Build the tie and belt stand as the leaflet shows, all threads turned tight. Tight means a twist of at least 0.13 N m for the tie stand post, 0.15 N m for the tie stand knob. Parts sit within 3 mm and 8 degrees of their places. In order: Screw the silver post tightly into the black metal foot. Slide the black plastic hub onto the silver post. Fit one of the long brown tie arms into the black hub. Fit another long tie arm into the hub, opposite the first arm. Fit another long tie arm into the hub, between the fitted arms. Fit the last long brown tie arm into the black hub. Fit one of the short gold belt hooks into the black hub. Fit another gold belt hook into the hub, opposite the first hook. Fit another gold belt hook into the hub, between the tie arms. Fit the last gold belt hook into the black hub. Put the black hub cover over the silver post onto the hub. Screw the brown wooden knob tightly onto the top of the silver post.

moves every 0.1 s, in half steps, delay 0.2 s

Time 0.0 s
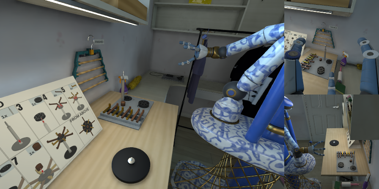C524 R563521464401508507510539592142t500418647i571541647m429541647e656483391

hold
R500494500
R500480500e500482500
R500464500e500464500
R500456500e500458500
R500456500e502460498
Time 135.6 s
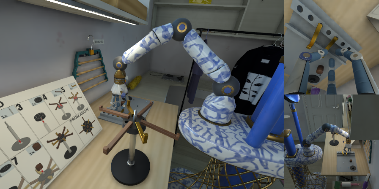C524 R473602412500600500402500518024t500480647i517510647m483510647e541493410

R502526499
R500524500
R500524500
R500522500
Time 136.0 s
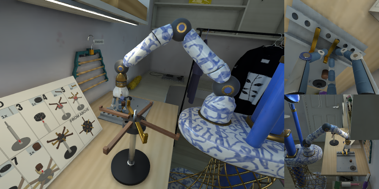C524 R475606411500600500404500529024t500480647i517510647m483510647e540493410

R500512500
hold
Rm497501501
Rt500503500i497498500m500499501
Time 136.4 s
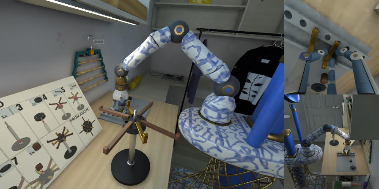C524 R475610411500600500404500529023t500480647i517510647m485509646e538495410

Rt500505500i496497500m502498501
Rt500506500i495497500
Rt500501500i499499500m500499501
Rt500505497i494496496m504497497
R500502500t500510495i489492493m510493494
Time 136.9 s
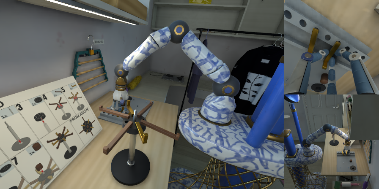C524 R475611411500600500404500529017t500483647i514509647m487508646e538495410

R500500500t500512494i488492492m511492493
R500486500t500509495i494494496m506494496
R500474500t500510495i499495498m501495498
R500464500t500509496i496495497m503495498
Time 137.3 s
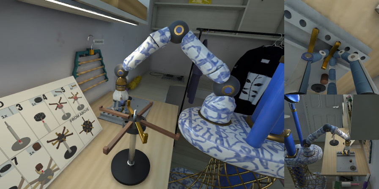C524 R475611411500600500404500529009t500484646i508507644m492507643e538496410

R500460500
R500460500
R500466500
R501482502
